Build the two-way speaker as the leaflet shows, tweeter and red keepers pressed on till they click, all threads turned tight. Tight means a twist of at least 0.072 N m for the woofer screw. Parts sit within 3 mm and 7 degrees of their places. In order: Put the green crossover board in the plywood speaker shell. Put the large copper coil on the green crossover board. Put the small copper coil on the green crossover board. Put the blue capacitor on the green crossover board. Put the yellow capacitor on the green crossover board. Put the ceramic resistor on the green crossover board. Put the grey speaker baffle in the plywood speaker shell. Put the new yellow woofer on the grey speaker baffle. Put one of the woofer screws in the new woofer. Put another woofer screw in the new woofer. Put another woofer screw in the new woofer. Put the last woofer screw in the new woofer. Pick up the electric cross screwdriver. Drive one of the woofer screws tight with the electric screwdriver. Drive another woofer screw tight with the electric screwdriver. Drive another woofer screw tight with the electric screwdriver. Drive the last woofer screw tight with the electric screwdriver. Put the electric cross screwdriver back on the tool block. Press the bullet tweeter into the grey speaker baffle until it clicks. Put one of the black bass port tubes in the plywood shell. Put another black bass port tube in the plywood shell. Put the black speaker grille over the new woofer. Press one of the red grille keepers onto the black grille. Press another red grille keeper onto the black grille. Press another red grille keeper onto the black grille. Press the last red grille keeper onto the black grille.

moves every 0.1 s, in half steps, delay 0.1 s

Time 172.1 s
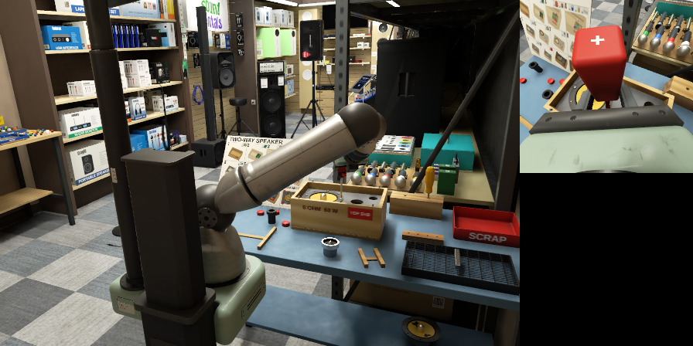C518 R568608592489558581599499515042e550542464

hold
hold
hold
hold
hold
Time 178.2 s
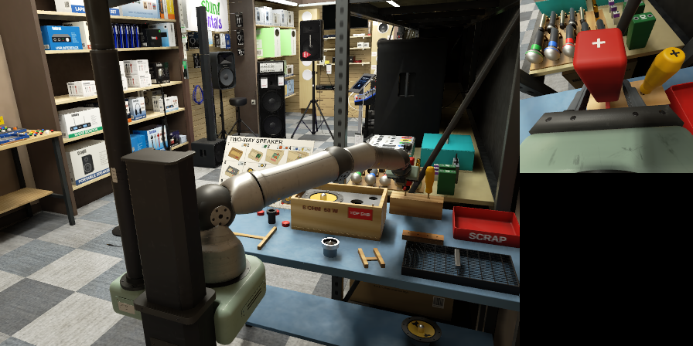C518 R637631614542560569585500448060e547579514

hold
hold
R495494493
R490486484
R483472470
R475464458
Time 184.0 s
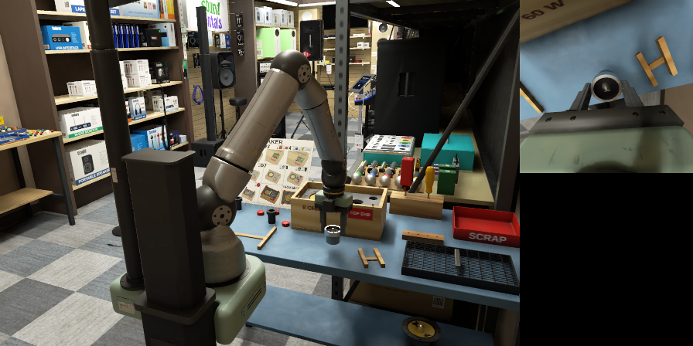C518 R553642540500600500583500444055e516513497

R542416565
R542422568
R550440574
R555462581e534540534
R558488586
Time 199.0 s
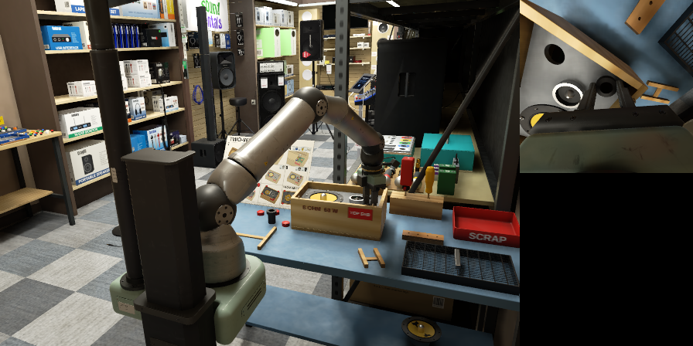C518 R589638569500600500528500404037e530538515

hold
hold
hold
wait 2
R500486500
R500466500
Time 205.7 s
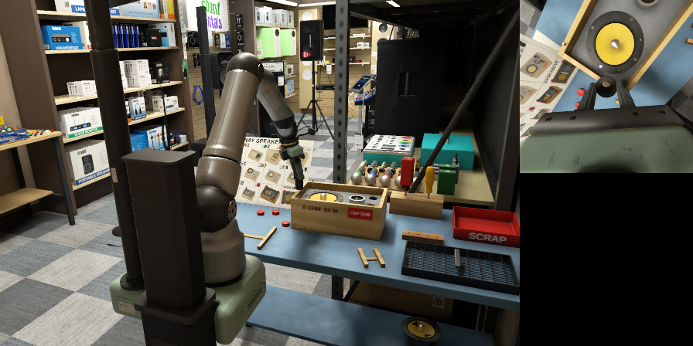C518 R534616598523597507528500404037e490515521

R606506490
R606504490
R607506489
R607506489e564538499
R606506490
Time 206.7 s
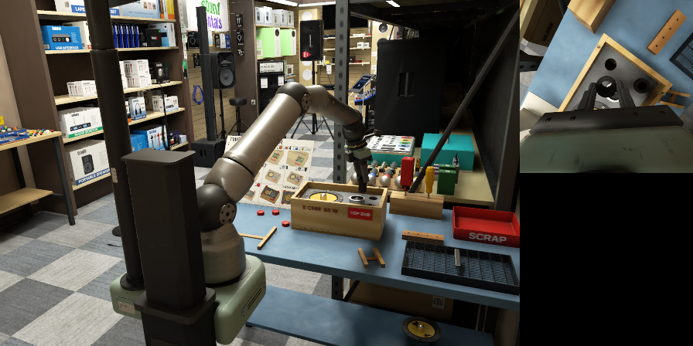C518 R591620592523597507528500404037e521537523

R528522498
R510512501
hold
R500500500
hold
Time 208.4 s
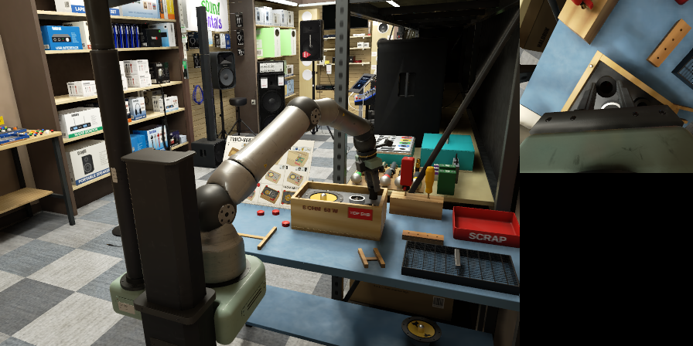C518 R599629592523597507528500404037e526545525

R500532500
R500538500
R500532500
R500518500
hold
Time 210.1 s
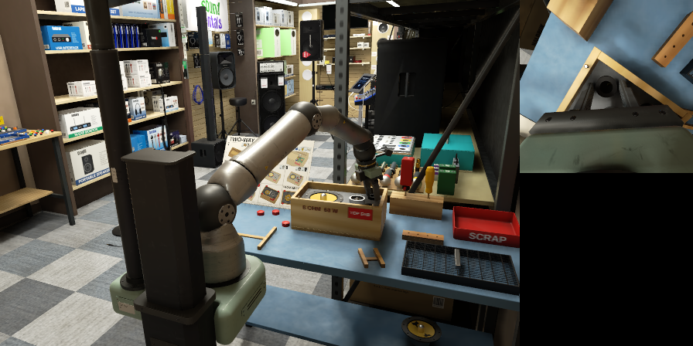C518 R599636592523597506528500404047e527549526

R504418493500498500493
R512424474499492502500
R523442451495486503500
R534470426493480505500
R540492408492476506500
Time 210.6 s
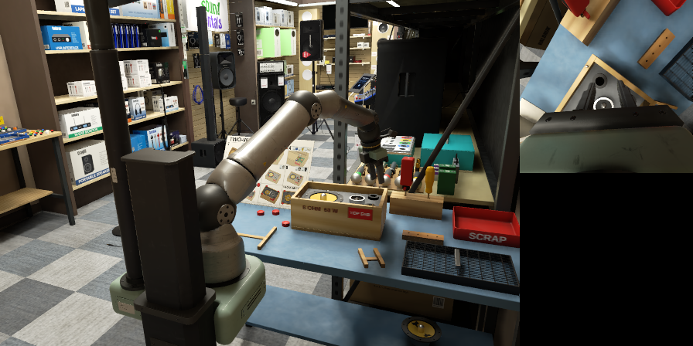C518 R602618586522597506533499406040e527540520

R543502397492472506500
R543506400492470506494
R543510400493472508500
R543518400493474508500
R542528402495472506500
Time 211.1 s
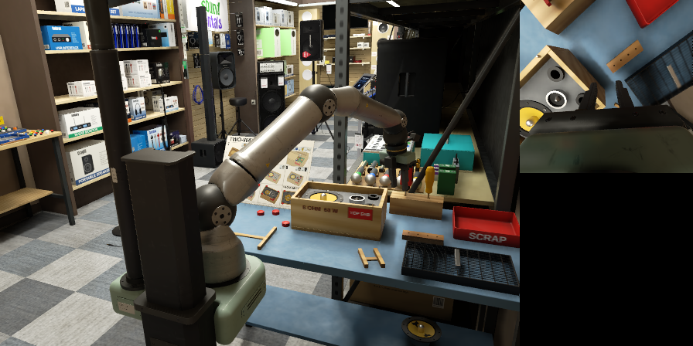C518 R613618560515599504557495418034e535536505

R541536403495472506500
R542540405495474506500e540524447
R542538407495474506500
R541538403496472507500
R539540405496472507500
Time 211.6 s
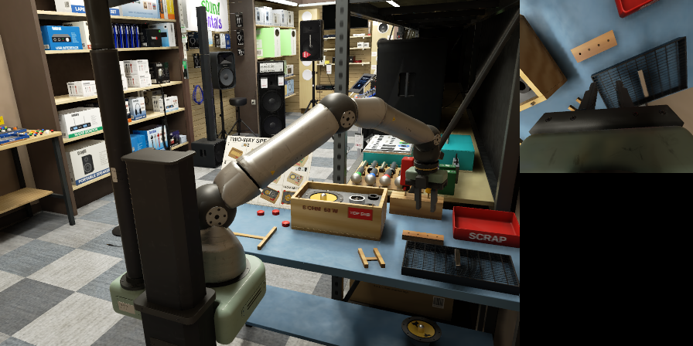C518 R625628533508600502576495435034e545541491

R541540406496474507500
R540542410496476507500
R532546425498480506500
R523550446497484503500
R512542471
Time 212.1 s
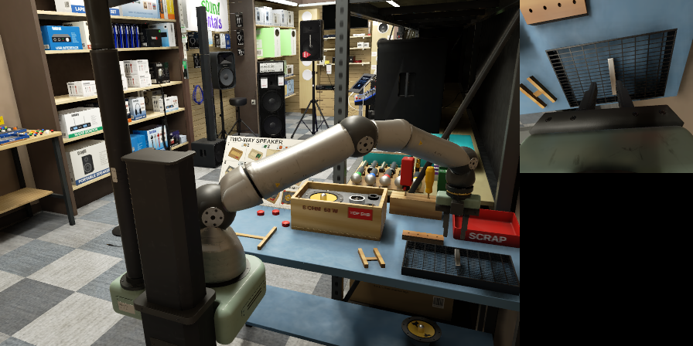C518 R636639509500600500589500455034e554553480

R506530490500496500500
R501516498
R500506500
hold
hold
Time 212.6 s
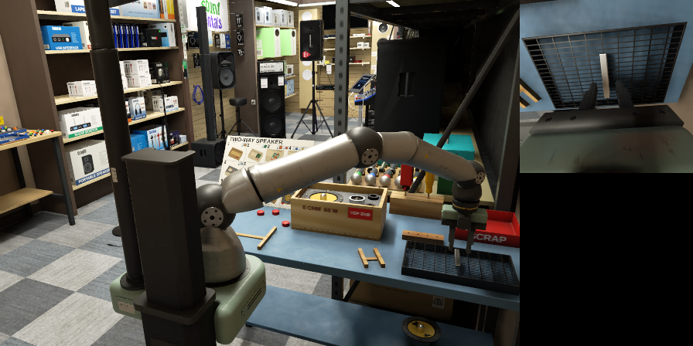C518 R637646505500600500591500460034e556559478

R500508503500502500500
R500518506
R502530507
R502536507
R500532503
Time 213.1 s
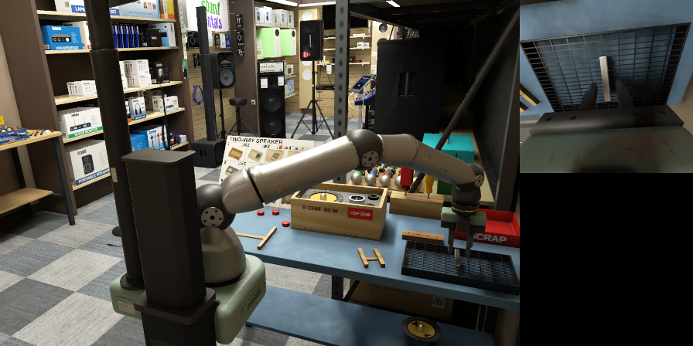C518 R638650506500600500591500459034e557561479

R500520500
R500510500
hold
hold
R500500500500502500466
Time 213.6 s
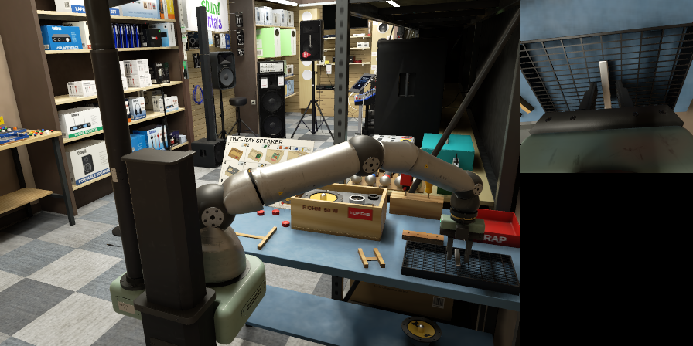C518 R638655506500600500591500459034e558564480

hold
hold
hold
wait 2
R499484502
R495464506
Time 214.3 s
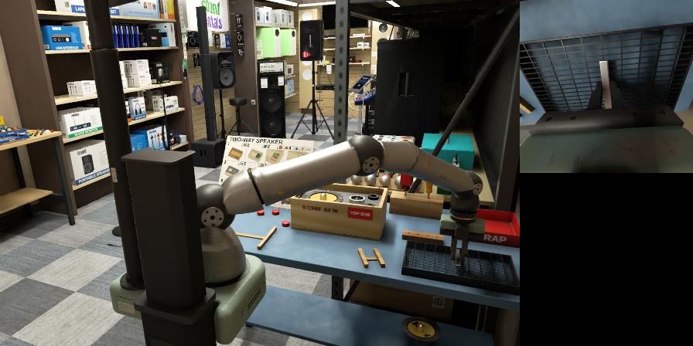C518 R638655506500600500591500458014e558564480

R489434516
R478414526
R471402533
R469400539
R464402545500498500500
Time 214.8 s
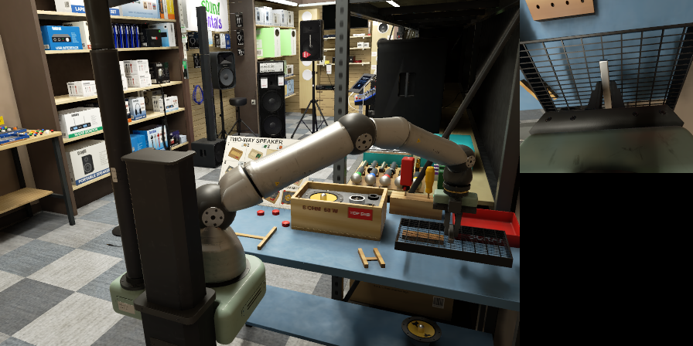C518 R633634513500600500591500458014e553551481

R460410550
R452432559e469452515
R445454571
R435476579
R430490585
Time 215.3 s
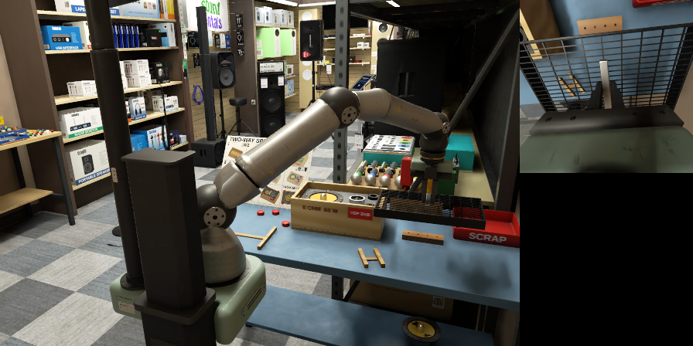C518 R619616529500600500591500459014e543536486

R430498588500498500500
R429498589
R427498588
R429498586
R429498586
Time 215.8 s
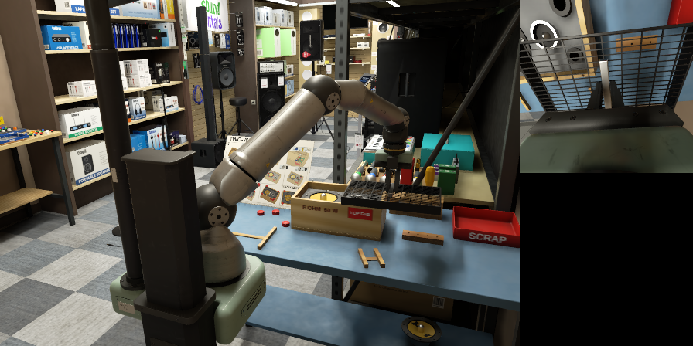C518 R599615553501600500591499459014e534529496

R430498588502498501500
R430498588
R429498586
R427500588500498500500
R433502585
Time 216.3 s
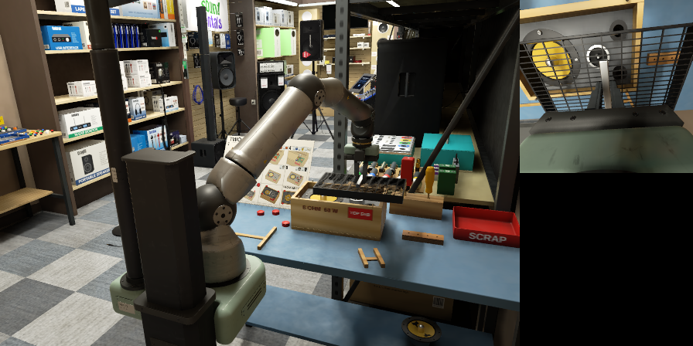C518 R580615577500600500592500460014e527529508

R443512570e487518539
R456522554
R477526530
R490524512
R497514500
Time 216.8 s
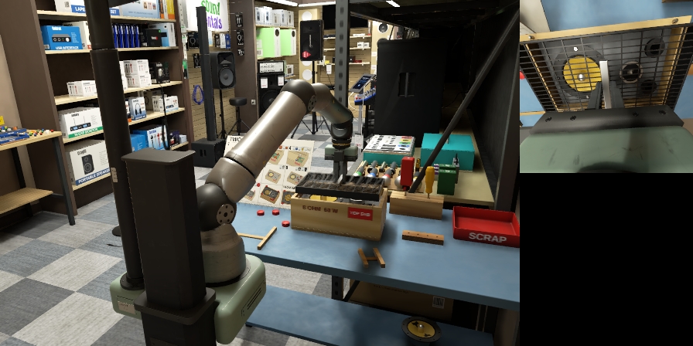C518 R568620592500600500592500461014e523533518

hold
hold
hold
R502502501
R502508501
R501512498
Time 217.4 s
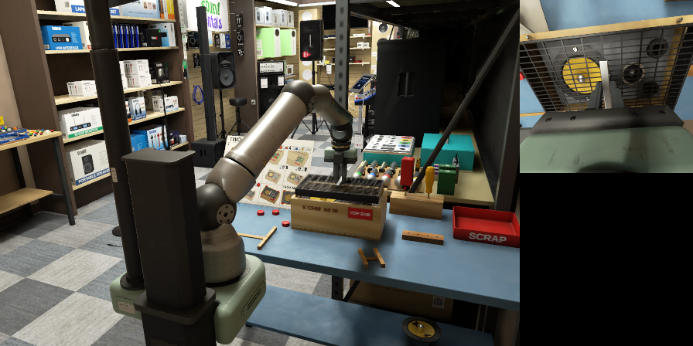C518 R568622592500600500592500461014e523534519

R501514498
R500510500
R500506500
R500502500
hold
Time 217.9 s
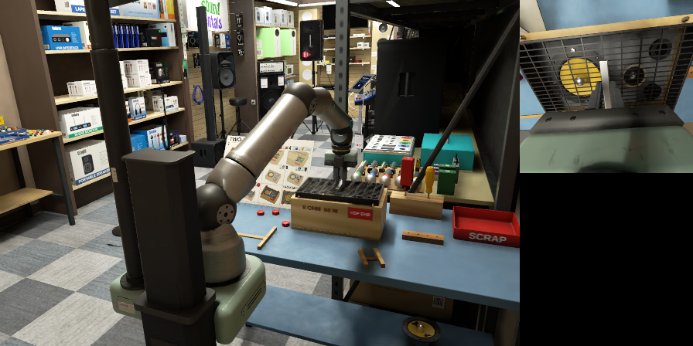C518 R568625592500600500592500461014e524535519

hold
hold
R500504500
R500512500
R500520500
R500524500
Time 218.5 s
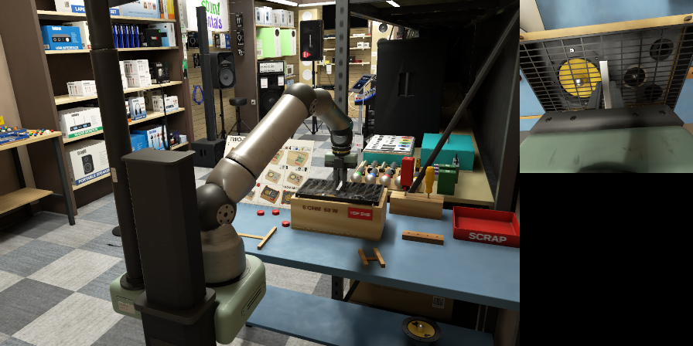C518 R568627592500600500592500461014e524536520

R500518500
R500510500
hold
hold
R500504500500500500510
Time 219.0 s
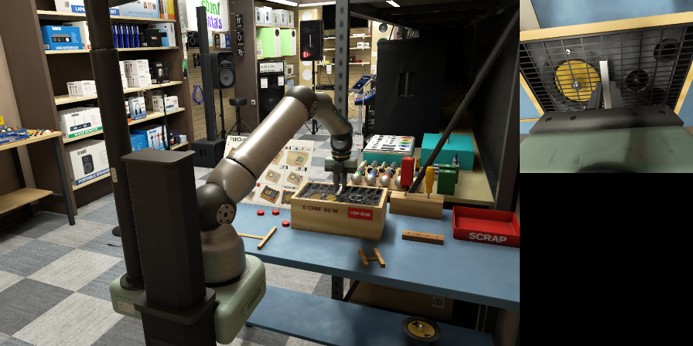C518 R568631592500600500592500461014e525537520

R500504500500500500507
hold
hold
hold
hold
R500484500
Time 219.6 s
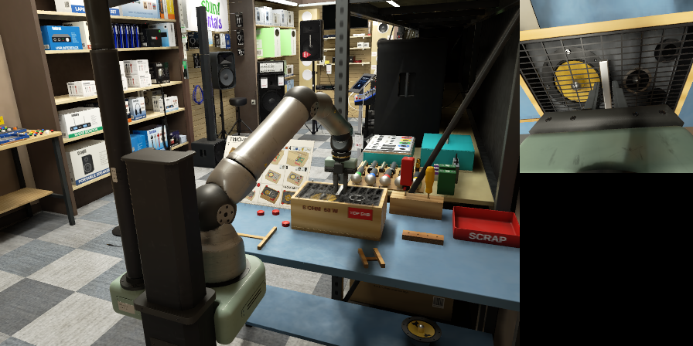C518 R568631592500600500592500461021e525537520

R497466500500500500506
R485450503500498500500
R468444507500496500500
R440458515500492500500
R415480522500488500506
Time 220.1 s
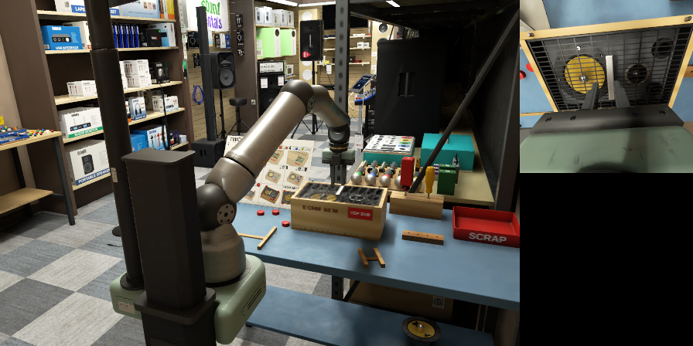C518 R565621592500600500593500462027e521532519

R400496528500488500500
R393502527499488502507
R391506525499486502500
R393510527500486500500e466486513
R394510525500486500500
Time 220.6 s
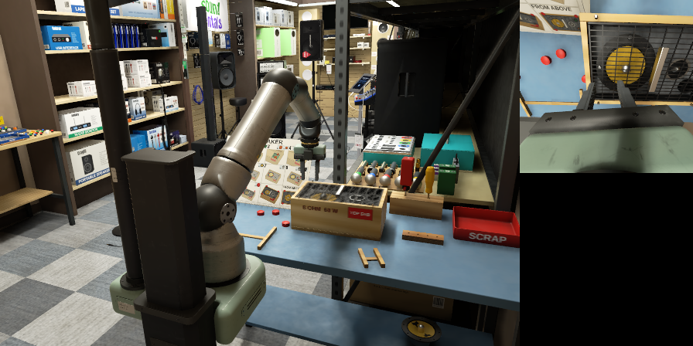C518 R538620599500600500596500473040e510525521

R396510527500486500500
R394516525500486500500
R396524527500486500500
R400534525500488500500
R401542526500488500510
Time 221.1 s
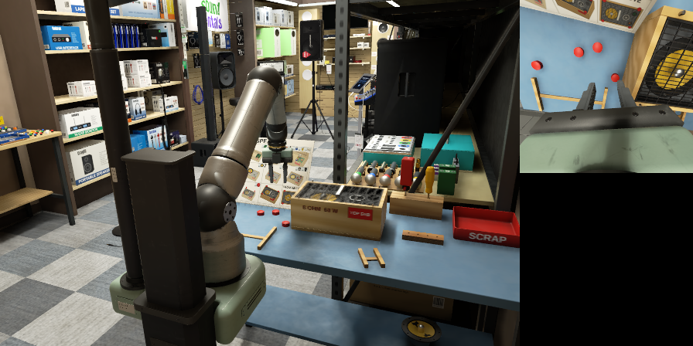C518 R509624606500600500599500486040e500523526

R403546525499488502500
R403548525499486502500
R403548525502486501500
R401546523502488501500
R404546523500488500500e460536537
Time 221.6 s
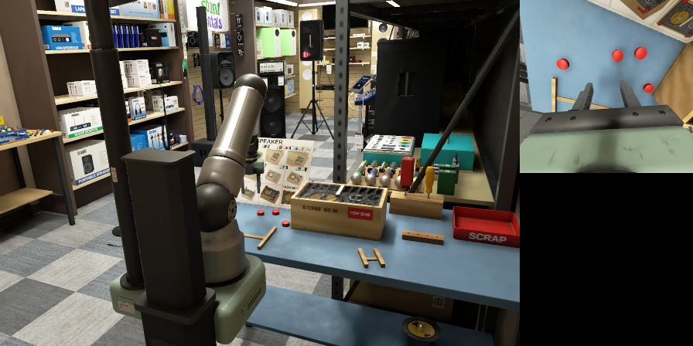C518 R482636613500600499600500499050e489530536

R407548523500488500500e460540537
R414548521500490500500e460540534
R428546517501490498500
R453538512
R476528506502498501500
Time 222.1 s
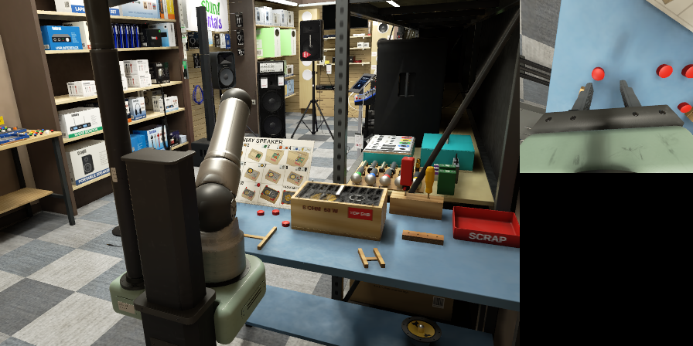C518 R457649618500600499600500509050e478540546

R492512503
hold
R500500500
hold
hold
hold
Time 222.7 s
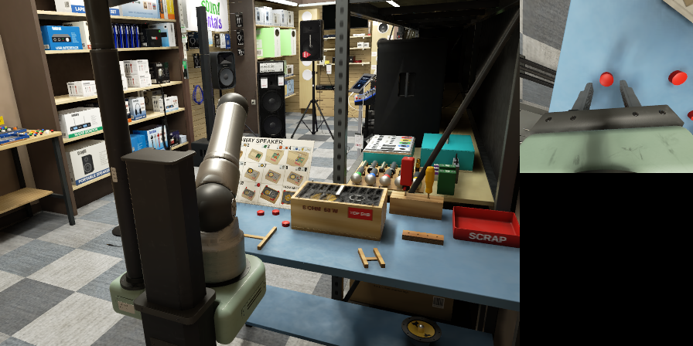C518 R454653619500600500599500510050e476543548

R500508500
R500518500500498500500
R500530500
R500534500
R500530500
R500520500
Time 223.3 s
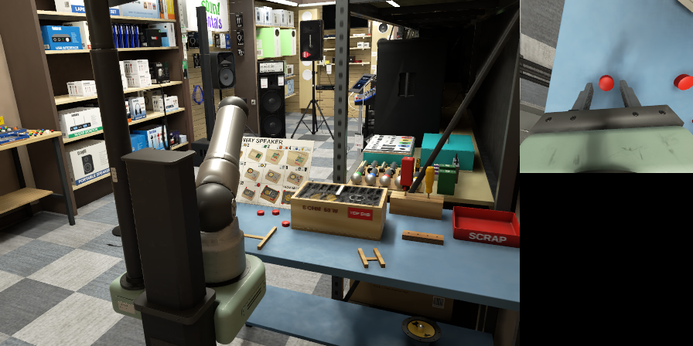C518 R454659619500600500599500511050e476546549

R500508500
hold
hold
R500500500500500500460
R500502500500500500460
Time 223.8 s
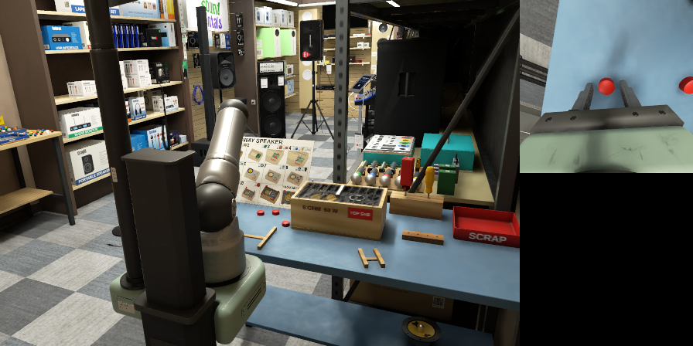C518 R454661619500600500599500511050e476548550

R500502500500500500460
R500500500498500499490
R500500500498500499490
R500500500500500500490
hold
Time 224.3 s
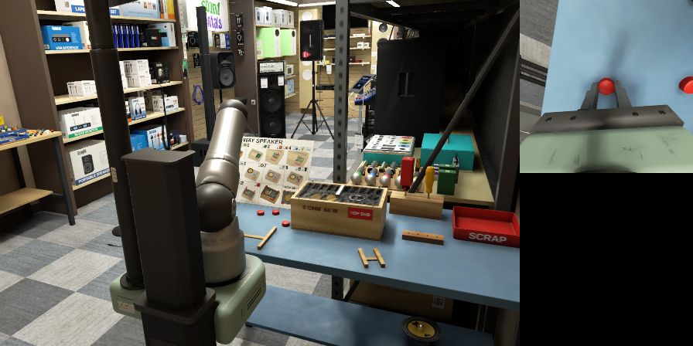C518 R454661619500600499599500511029e476548550

hold
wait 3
R504486498
R512470495500498500500
R533450483500492500500
R555438473500488500500
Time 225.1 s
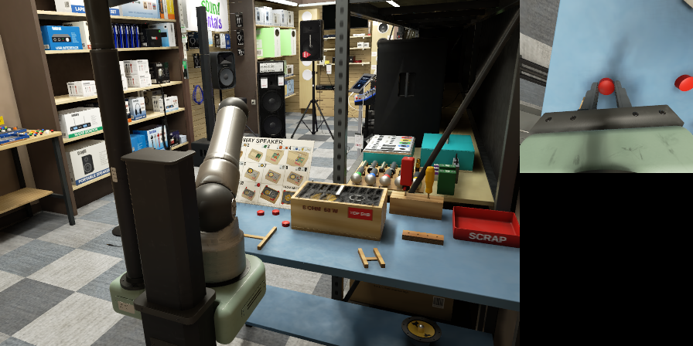C518 R456658619500600500599500512029e477546549

R571432463500486500500
R580436458499484502500
R586440458499484502500
R587440456498484499500
R587440456498482499500
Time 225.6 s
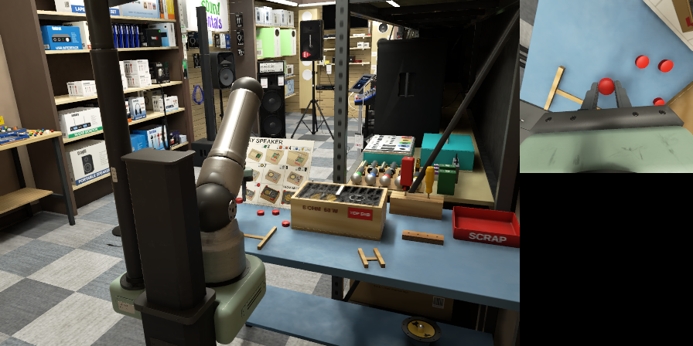C518 R475641609500600500597500525029e489530536

R587442456500482500500e550460438
R589444455499482502500
R589442455499482502500
R589444455500482500500
R589448455500482500500
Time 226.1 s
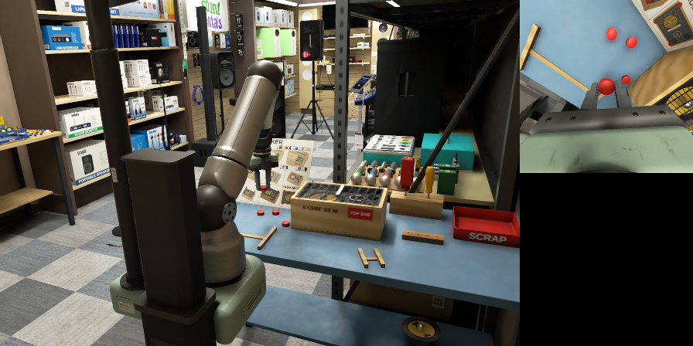C518 R499625597500600500591500541029e502519520

R593462453498482499500
R593476453498482499500
R582500460500484500500
R564520468500488500500
R537528482500492500500
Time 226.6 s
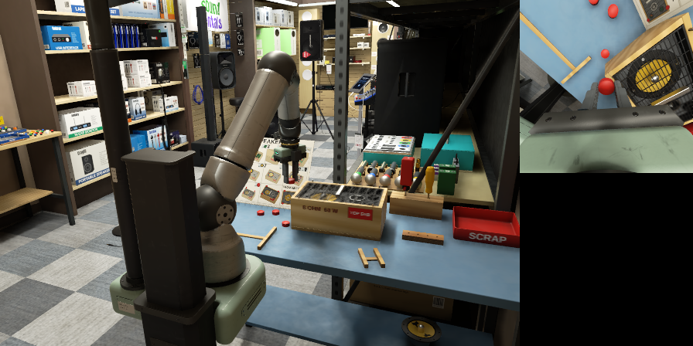C518 R524617585500600500583500556029e510514507

R514526493
R504514498
hold
R500500500
hold
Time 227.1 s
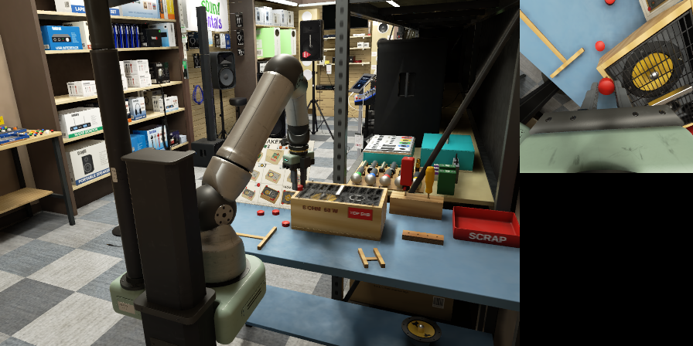C518 R529622582500600500581500559029e513516506

hold
hold
R500510500
R500520500
R500528500
R500532500
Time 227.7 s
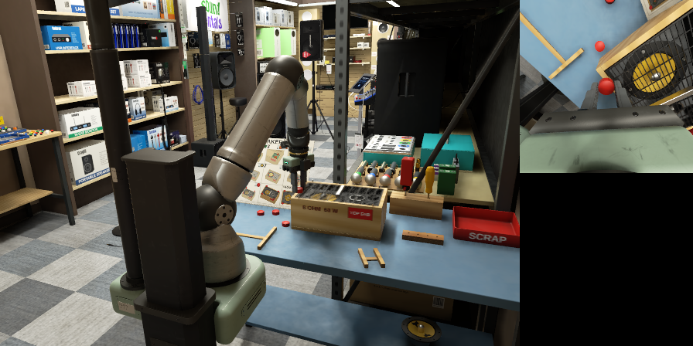C518 R529625582500600500581500559029e513517507

R500530500
R500522500
R501516498
R501512498
hold
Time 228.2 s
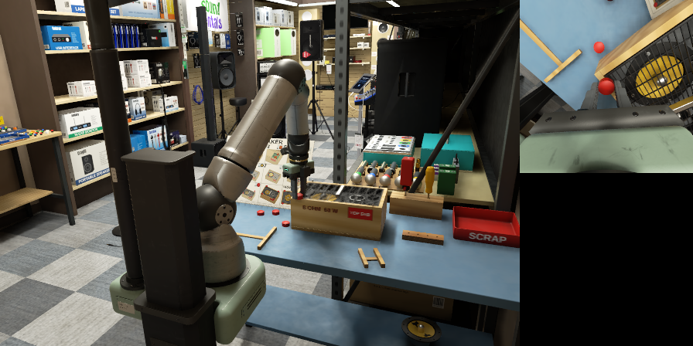C518 R529630582500600500581500559029e515519510

hold
R501506498
R501502498
R501498498
R501496498
R501494498
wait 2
R501494498498500499510
R501494498498500499508
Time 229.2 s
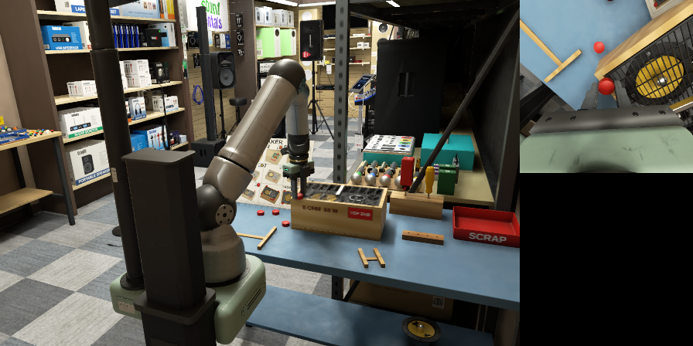C518 R529630582500600500581500559029e515519509

hold
hold
hold
hold
R500488500
R497474503500498500506
